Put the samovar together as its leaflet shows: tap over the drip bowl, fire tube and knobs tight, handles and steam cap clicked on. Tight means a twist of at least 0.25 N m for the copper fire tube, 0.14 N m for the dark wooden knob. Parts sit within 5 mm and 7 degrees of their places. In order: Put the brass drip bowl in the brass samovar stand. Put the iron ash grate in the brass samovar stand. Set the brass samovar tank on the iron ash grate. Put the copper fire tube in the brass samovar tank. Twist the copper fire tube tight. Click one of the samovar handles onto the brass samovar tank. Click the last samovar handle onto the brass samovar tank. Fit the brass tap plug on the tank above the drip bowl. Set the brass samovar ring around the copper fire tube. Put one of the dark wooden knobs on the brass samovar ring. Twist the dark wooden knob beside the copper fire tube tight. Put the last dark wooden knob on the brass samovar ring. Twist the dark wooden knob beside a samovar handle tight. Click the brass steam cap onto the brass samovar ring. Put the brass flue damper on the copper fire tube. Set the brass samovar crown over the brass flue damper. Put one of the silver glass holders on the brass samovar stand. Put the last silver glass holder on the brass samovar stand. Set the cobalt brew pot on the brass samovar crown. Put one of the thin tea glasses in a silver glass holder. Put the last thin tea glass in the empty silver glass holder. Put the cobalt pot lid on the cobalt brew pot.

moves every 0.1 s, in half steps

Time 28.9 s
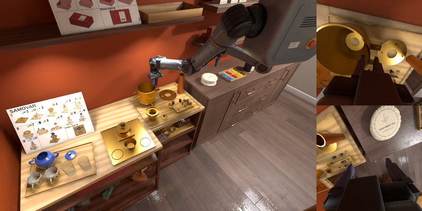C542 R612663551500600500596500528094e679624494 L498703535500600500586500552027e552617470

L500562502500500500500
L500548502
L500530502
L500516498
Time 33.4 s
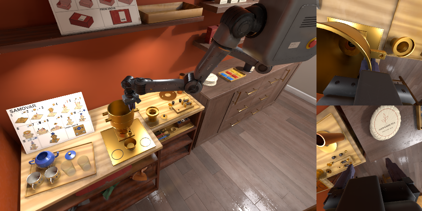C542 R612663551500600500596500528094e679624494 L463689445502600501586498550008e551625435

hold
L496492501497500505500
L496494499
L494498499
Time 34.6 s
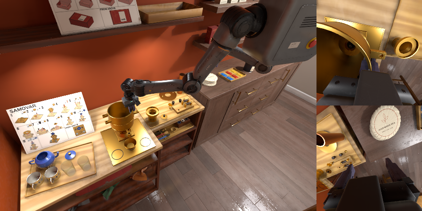C542 R612663551500600500596500528094e679624494 L463693445503600500587497549008e549625434

L496506499
L500494500
L500494498
hold
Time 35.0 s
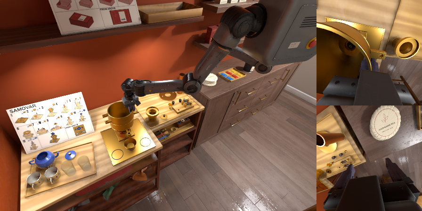C542 R612663551500600500596500528094e679624494 L463693445502600500587498549008e549625434

hold
L496494499
hold
hold
L497490497
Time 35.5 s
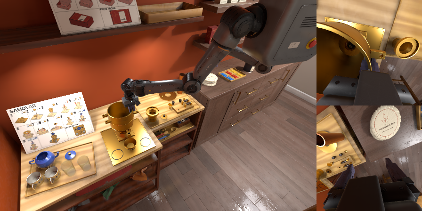C542 R612663552500600500596500528094e679624494 L463693445503600500587497549008e549625434

L497486497
L494486499
L494486499
L496488499
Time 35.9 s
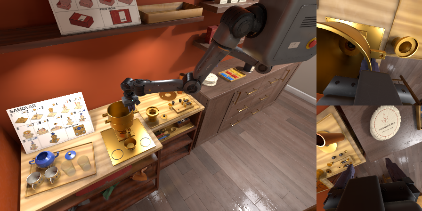C542 R612663552500600500596500528094e679624494 L463692445503600500587497549008e549625434

hold
hold
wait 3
L494492499
L490492498
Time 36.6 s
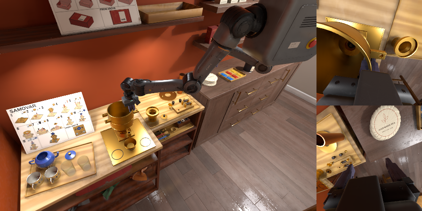C542 R612663552500600500596500528094e679624494 L463692445503600500587497549008e549625434

hold
L494492499
hold
hold
L496494499
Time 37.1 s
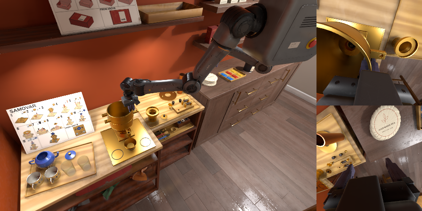C542 R612663552500600500596500528094e679624494 L462692445503600500587497549008e549624434

L498498500499502504500
L498504500500502502500
L499506498500502502500
L497502497
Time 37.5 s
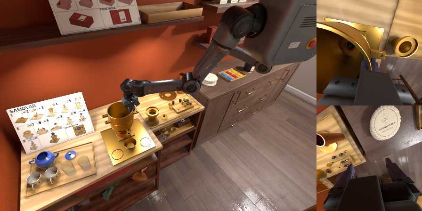C542 R612663552500600500596500528094e679624494 L463694445504600502588495547008e548624434

L496502499
L496504499
L496504499
L496504499
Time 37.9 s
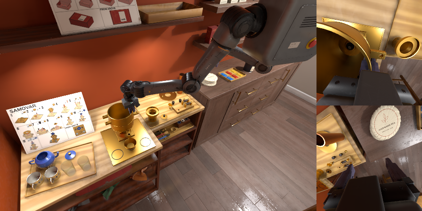C542 R612663552500600500596500528094e679624494 L463696445504600502588495547008e548624434

L496504499
L496504499
L497504497
L497502497
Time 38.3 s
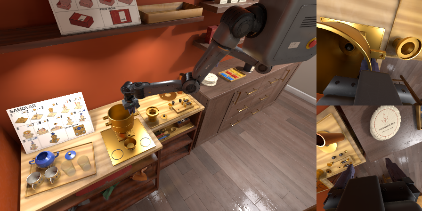C542 R612663552500600500596500528094e679624494 L463698445504600502588495547008e548624434

L494498499
hold
hold
L498494500
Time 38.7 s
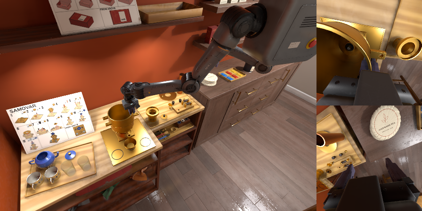C542 R612663552500600500596500528094e679624494 L463698445504600502588496547008e547624434

hold
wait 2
L496494499497500503540
L496498499500500500540
L496498499500500500540
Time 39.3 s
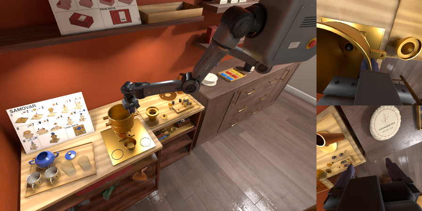C542 R612663551500600500596500528094e679624494 L463698445505600503588495547008e547624434

L498500500500500502540
L504504499498500501540
L504502499498500500540
L500500500500500500528
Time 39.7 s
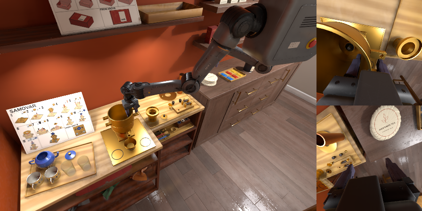C542 R612663551500600500596500528094e679624494 L463698445504600502588495547048e547624434

hold
hold
hold
hold
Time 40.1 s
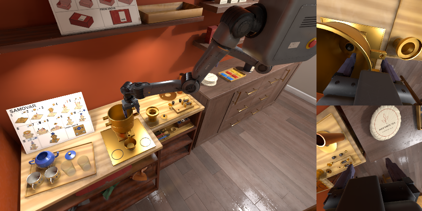C542 R612663551500600500596500528094e679624494 L462698445504600502588495547076e547624434

L500490500
L498476500
L498464500
L500458500
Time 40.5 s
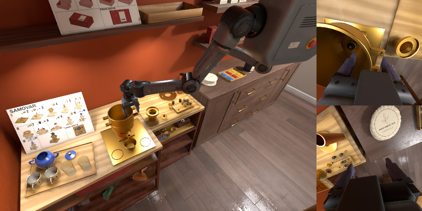C542 R612663551500600500596500528094e679624494 L462693445504600502588496547076e548624434

L500450500
L500438500
L506440508
L519458521500498500500
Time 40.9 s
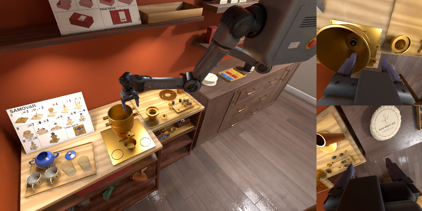C542 R612663551500600500596500528094e679624494 L463681445504600502588496547076e550625437

L536476544500496502500
L553486567501494504500
L563492580501494504500
L566498582501494502500
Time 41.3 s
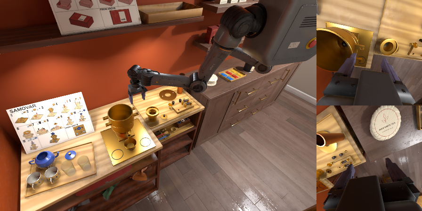C542 R612663552500600500596500528094e679624494 L473677459501600503586498551076e561628441

L566502581503494503500
L566504581503494505500
L568504583503494505500
L566504582503494503500
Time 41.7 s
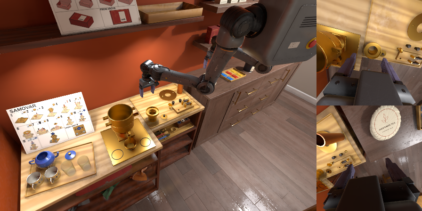C542 R612663551500600500596500528094e679624494 L488677477497600504584500555076e573631441

L566504582504494501500
L568504583504494501500
L568504583502494499500
L568504581501494496500
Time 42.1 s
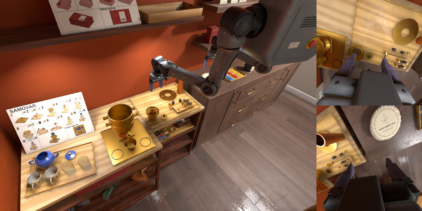C542 R612663551500600500596500528094e679624494 L503678495496600506581500559076e579631440

L566502582501494496500
L568504583500496498500
L568504581499496498500
L568502581499494496500
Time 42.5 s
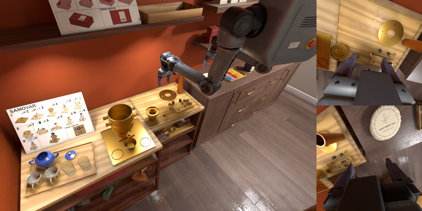C542 R612663551500600500596500528094e679624494 L519679513498600505578499562076e578631441

L566502581499494496500
L568504581497494497500
L568504581497494497500
L568502581497494497500
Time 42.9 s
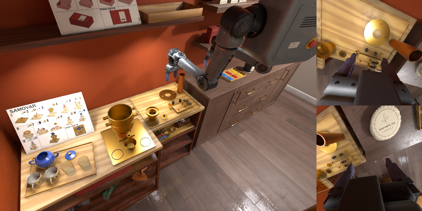C542 R612663551500600500596500528094e679624494 L534680531500600503575499566076e575630449

L568502581498494500500
L568502583498494500500
L566502581498494500500
L566502581500494500500
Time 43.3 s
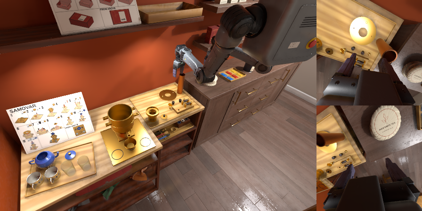C542 R612663552500600500596500528094e679624494 L549680549500600500572500570076e574626462

L557502568
L541502549500498500500
L524500529500498500500
hold
